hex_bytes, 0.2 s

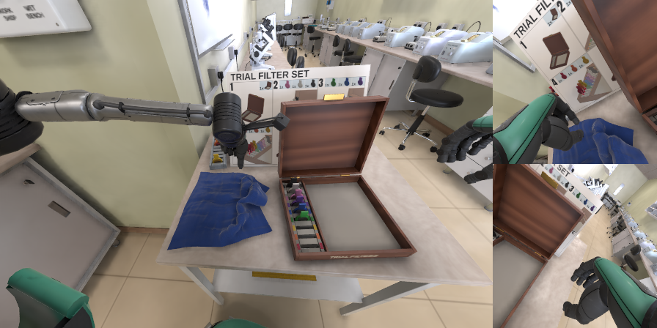R 404 245 235, 0 100 1, 4 -1 100, 40, tips 15 19 124, 21 74 125, 4 74 125, -12 75 122, -28 77 109. L -37 326 370, -2 100 -1, 7 -1 -100, 2, tips 15 -34 125, 16 -60 126, 6 -43 74, -10 -41 66, -22 -39 59. Base. Head 17 31. Camera 425, -4 67 74, 100 6 0

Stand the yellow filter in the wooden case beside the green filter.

80080080080080080094980080080080080080080080080080080080080080080066063A80B7F08207E9FA2800800800800800800800800800800800800800800800800800800800800
